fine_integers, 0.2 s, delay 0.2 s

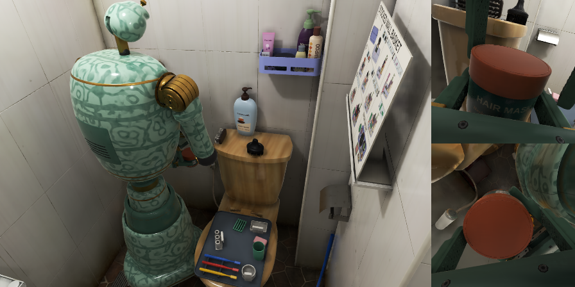R 278 -34 270, 0 -7 -100, -99 11 -1, 100. L 287 -42 238, 46 -89 0, -89 -46 -1, 76. Base. Camera -608 -885 1228, 64 49 -60, 56 -83 -7
27827,-3382,27031,20576,-23064,853,10001,28718,-4208,23829,15522,-9499,15581,7597,0,0,0

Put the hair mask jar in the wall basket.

27675,-3398,27127,26948,-14011,568,10001,28706,-4188,23861,15491,-9510,15591,6590,-3,0,0
